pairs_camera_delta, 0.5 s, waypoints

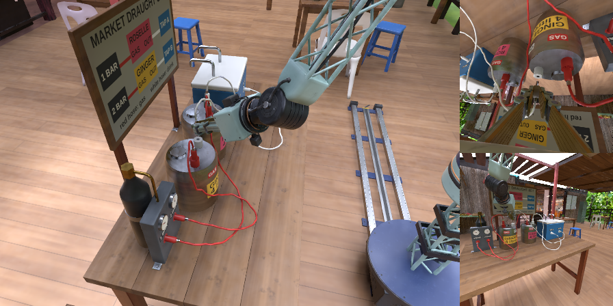R -89 -83 911, -61 4 79, -68 49 -55, 15. Camera 851, 1 -73 -68

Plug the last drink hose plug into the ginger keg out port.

position x=+0 y=+13 z=+13 rotation rx=+0.0 ry=+0.1 rz=-0.1 grip=-15
